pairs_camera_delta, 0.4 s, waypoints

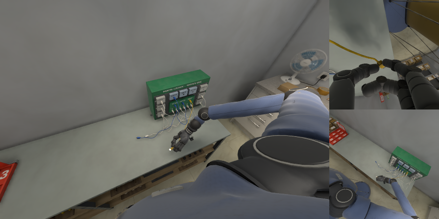R 65 297 850, -57 75 32, 8 45 -89, 0, tips 0 -24 169, 15 4 173, -15 -25 119. Base. Head -24 47. Camera 926, 0 -68 -73

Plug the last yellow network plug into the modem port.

position x=+33 y=-43 z=-65 rotation rx=-0.7 ry=+6.8 rz=+8.5 grip=+1 thumb thumb_x=+0 thumb_y=+12 thumb_z=-5 index index_x=+0 index_y=-17 index_z=-9 middle middle_x=+0 middle_y=+0 middle_z=+0 | base forward=+0 left=+0 turn_left=+0.0
